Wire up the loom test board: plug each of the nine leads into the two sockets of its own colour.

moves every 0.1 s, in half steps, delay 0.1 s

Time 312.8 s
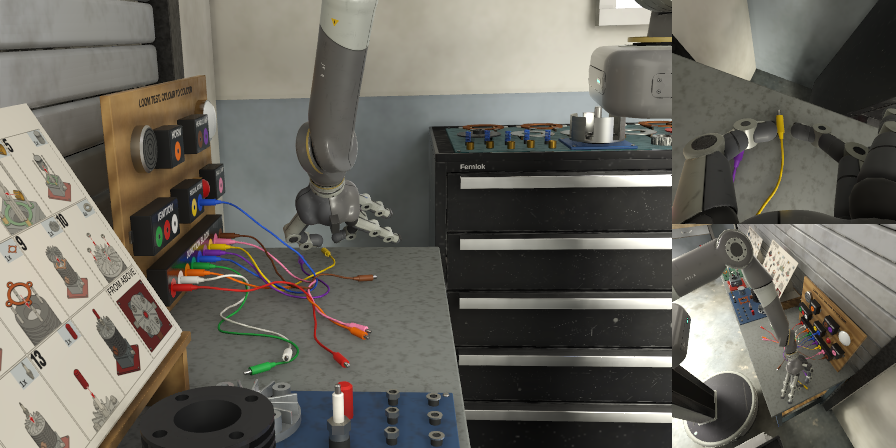C514 R493597598497575566598488518016t500479658i530624657m500519660r470625657e520459512

R502518504
R500510502t500505500m500495500
R498506500
R500504500t500505500m500495500
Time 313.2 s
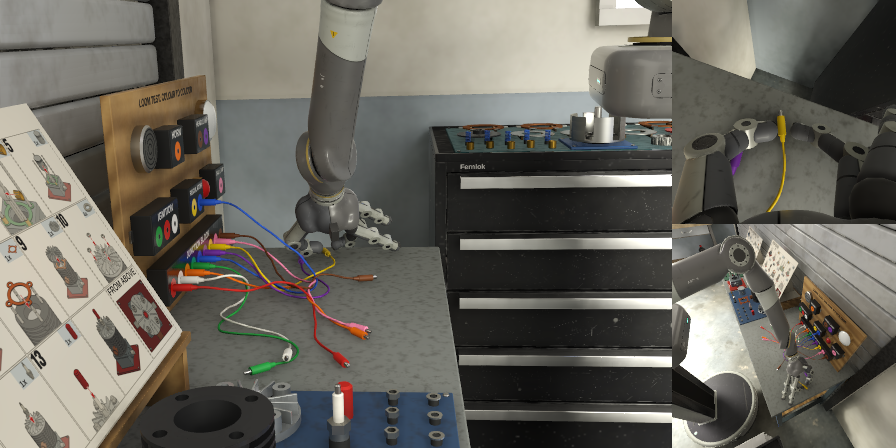C514 R493600599497575566598488518010t500482658i530624657m500516661r470625657e520462512

Rt500504500m500494500
Rt500503500m500494500
R500502500t500503500m500494500
R500506500t500500499m500498499
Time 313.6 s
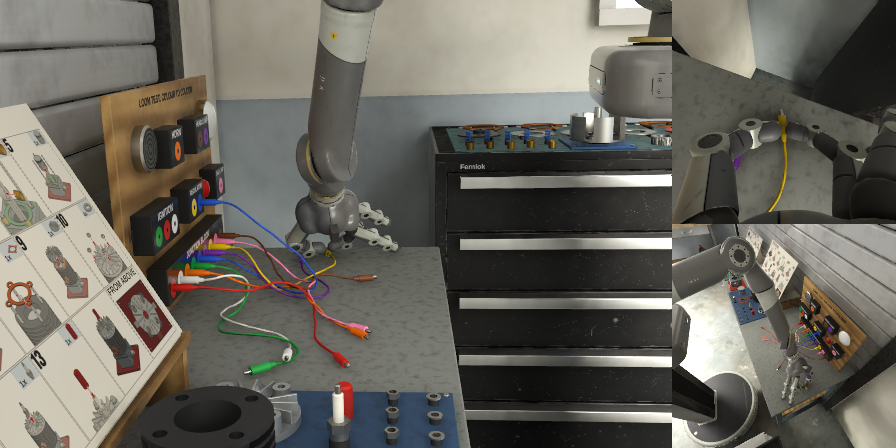C514 R493600599497575566598488518003t500485659i530624657m500511662r470625657e520463512

Rt500508494i500497503m500485490r500497503
Rt500516488i500493506m500473479r500493506
R500500498t500520486i500493506m500469475r500493506
R500496498t500517488i500492506m500472479r500492506
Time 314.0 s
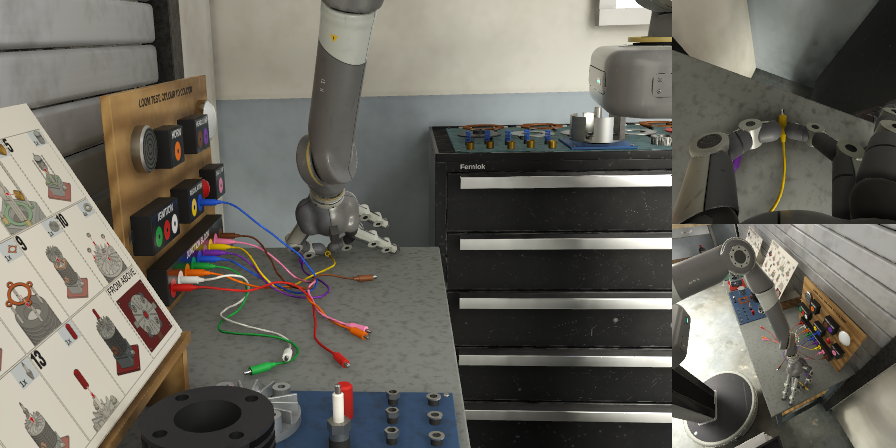C514 R493601599497575566598488518003t500485658i530619662m500511661r470621660e520463512

R498490500t500520486i500492506m500470476r500492506
R500482502t500522484i500492506m500467473r500492506
R500476502t500523482i500492505m500466471r500492506
R500474500t500525481i500492505m500464470r500492505
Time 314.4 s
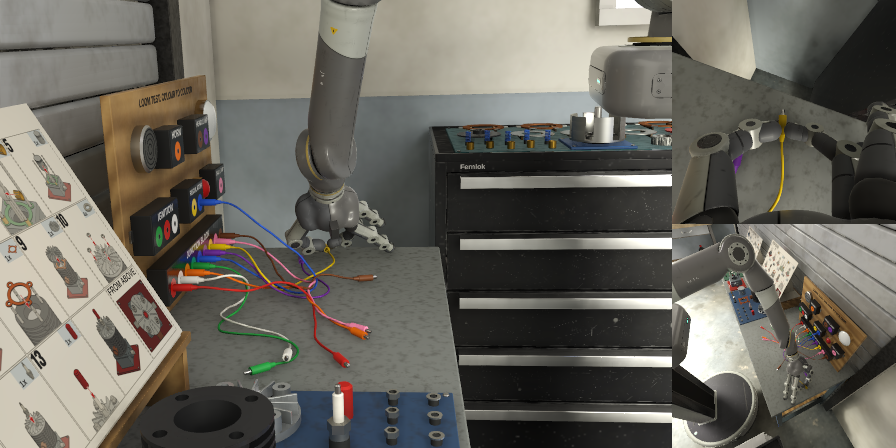C514 R493597599497575566598488518003t500484659i530610669m500510661r470612667e520459512

R500474500i500493504r500492505
R500478500i500493504r500492505
Ri500494503r500492504
hold
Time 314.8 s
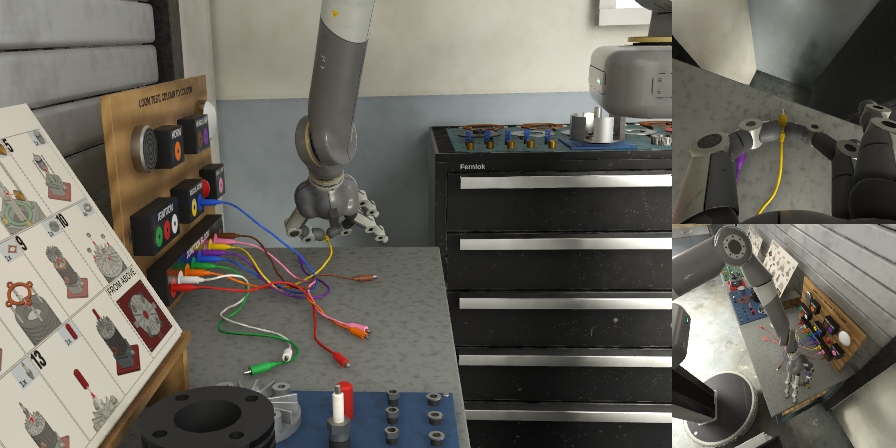C514 R493593599497575566598488518002t500485659i530602673m500510661r470603673e522455512

R500500500i500496502r500496502
Ri500496502r500495502
R502498500
R500494500
R498486498500498498500
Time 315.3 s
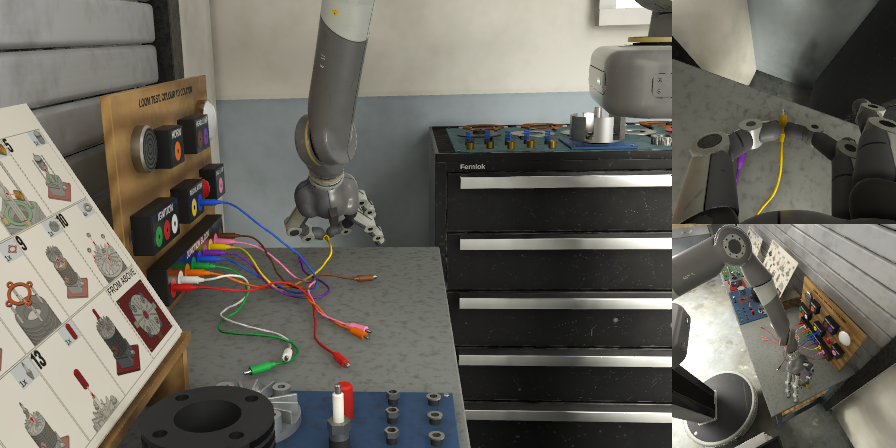C514 R493593599497575566598488518002t500485659i530597676m500510661r470596676e522455512

R492476488502494490500i500498500
R484468474504488482500
R473466458506478476500
R463464444508470474500
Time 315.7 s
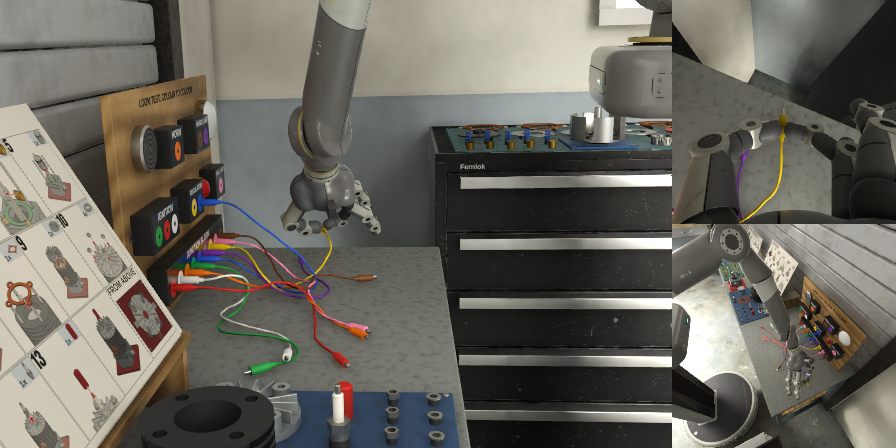C514 R490587595499574568595479524002t500485659i530594676m500510661r470595676e524448514

R455458431506458482500
R455456425504450494500
R463462434500452500500
R469468444500458500500e521476426
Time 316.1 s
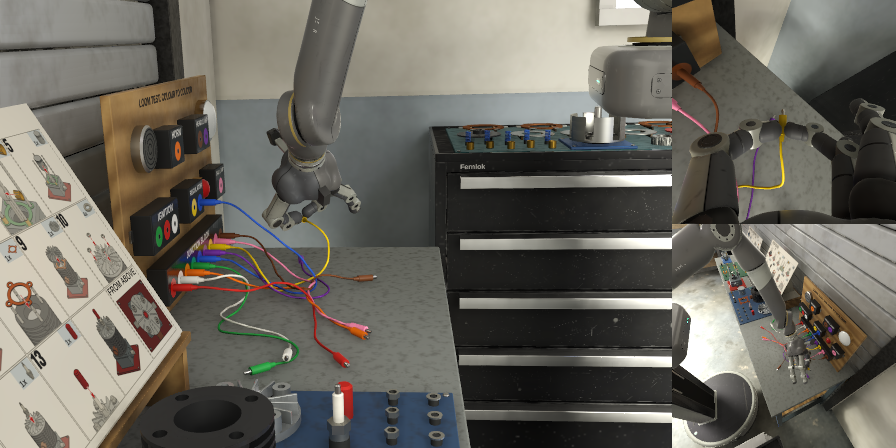C514 R480578580484571568579468553002t500485659i530595676m500510661r470595676e528440501

R471472454500462500500e521474452
R471472450500460500500e520460508
R469470448500456500500e523442556
R463466446498454500500e525442564
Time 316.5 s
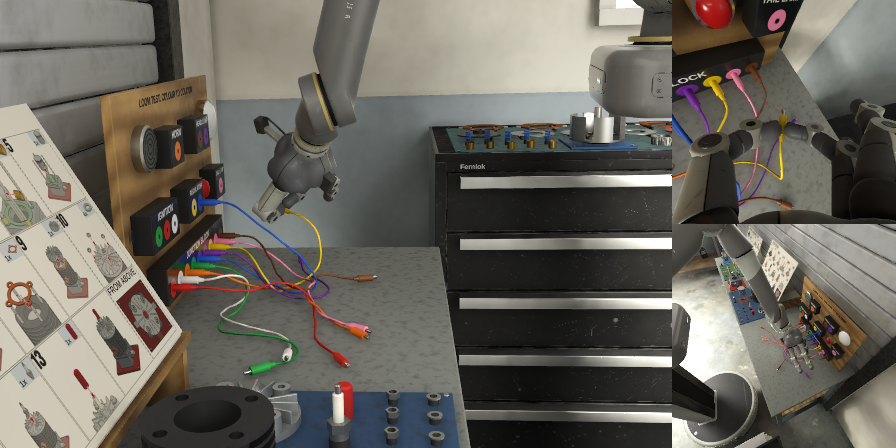C514 R473571568464571560558467574002t500485659i530595676m500510661r470595676e532432501

R457462435498450500500
R455462429498450502500
R459470435498456502500
R463480448498464502500
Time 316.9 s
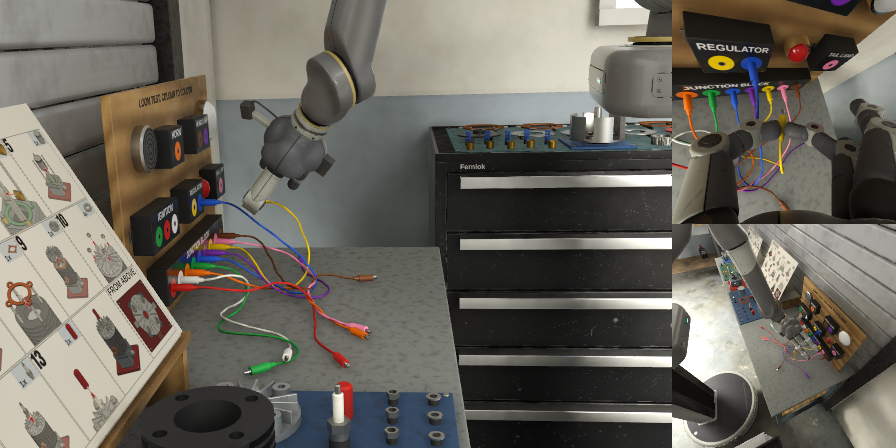C514 R464564553445572543528468590002t500485659i530595676m500510661r470595676e538422510

R465494456498472500500m500464471
R464504464496480500500
R462510478498486500500
R460508489498488502500
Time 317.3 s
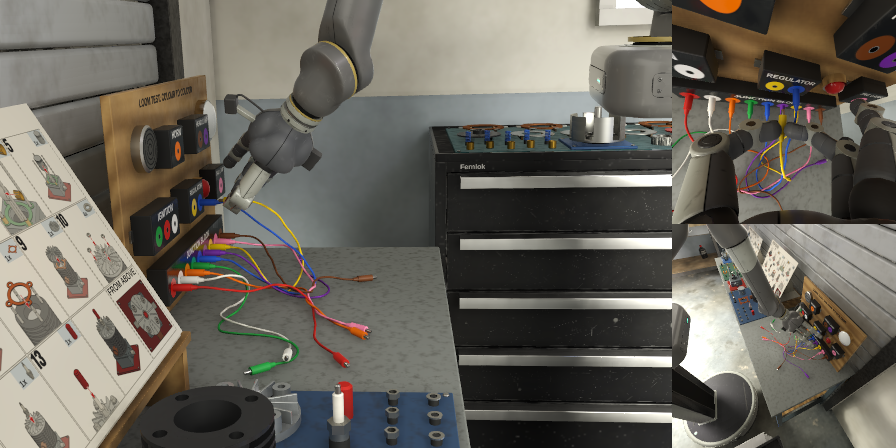C514 R456563544438572531511469594002t500485659i530595676m500510661r470595676e537423514

R470506496
R482502500
hold
R498500500
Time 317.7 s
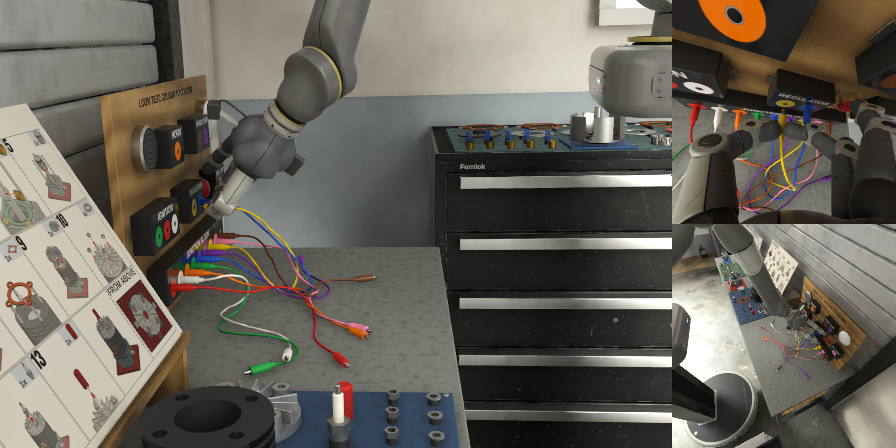C514 R450564543437572528507470595002t500485659i530595676m500510661r470595676e536425515

hold
hold
hold
hold
R494500504
